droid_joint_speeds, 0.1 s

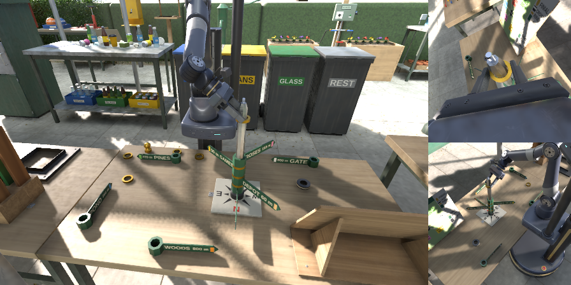R joints -5 18 100 57 63 76, 449 204 386, 11 76 -64, 99 -15 -1, 47. Torso joints 439. Base. Camera 1167 200 729, -84 -11 -54, -13 99 0

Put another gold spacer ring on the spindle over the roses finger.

[0.01, 0.52, 0.30, 0.43, -0.39, -0.84, 0.67, 0.000, 0.000, 0.000, 0.00]
